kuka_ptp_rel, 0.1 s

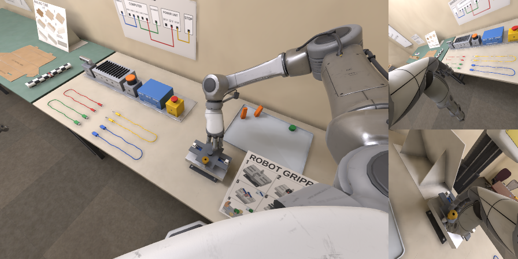R joints 72 56 -102 90 -57 73 51, 452 -222 137, 0 0 -100, -95 32 0, 35, tips 15 28 134, 27 76 135, 8 81 137, -11 43 71. L joints 1 80 8 144 62 -81 53, 472 398 373, 0 0 -100, -100 0 0, 104, tips 9 10 133, 25 -112 135, 6 -113 135, -11 -113 131. Torso joints 844. Base. Camera 123 -22 733, 56 -18 -81, -30 -95 0

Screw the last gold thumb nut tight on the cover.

R: PTP_REL {A1 0.50, A2 -0.43, A3 -0.75, A4 0.81, A5 0.23, A6 -1.03, A7 0.74}
R: GRIP(30.1)
R: SET_middle({middle_x -0.4, middle_y -1.4, middle_z -0.5})
L: PTP_REL {A1 -0.08, A2 -0.01, A3 0.07, A4 0.11, A5 -0.04, A6 -0.03, A7 0.06}
